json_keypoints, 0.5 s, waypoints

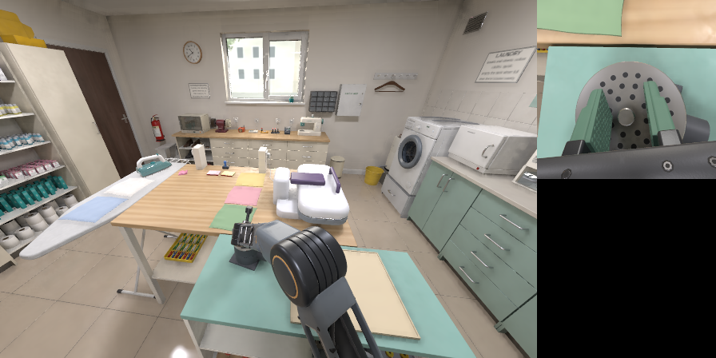R 584 333 121, 68 13 -72, 18 -98 0, 34. Base. Camera 30 176 707, 87 10 -48, 11 -99 0
{"arm": {"points": [502.6, 317.8, 207.7, 579.1, 359.4, 120.8, 589.0, 306.1, 120.9]}, "base": [0.0, 0.0, 0.000]}

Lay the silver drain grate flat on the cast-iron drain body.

{"arm": {"points": [500.8, 318.1, 224.0, 572.8, 383.2, 136.6, 591.4, 281.9, 137.1]}, "base": [0.3, 0.0, -0.001]}
